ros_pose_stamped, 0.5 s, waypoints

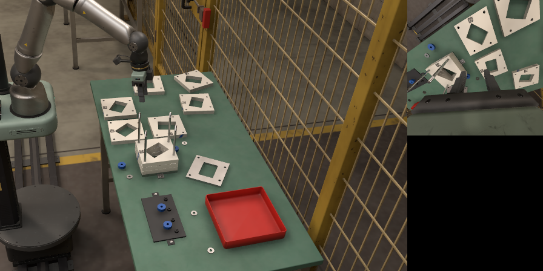R 460 -258 208, 11 -5 -99, 40 92 0, 42. Base. Camera 105 -1836 1281, 29 74 -61, 95 -29 10
pose: {position: {x: 0.4603, y: -0.2584, z: 0.2080}, orientation: {x: 0.203, y: 0.977, z: -0.012, w: 0.058}}
gripper: {position: 0.0421}
base: {forward: 0.0000, left: 0.0000, turn_left: 0.000}

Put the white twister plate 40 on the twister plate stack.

pose: {position: {x: 0.4411, y: -0.2426, z: 0.1696}, orientation: {x: -0.150, y: 0.988, z: 0.007, w: 0.037}}
base: {forward: 0.0000, left: -0.0003, turn_left: 0.000}
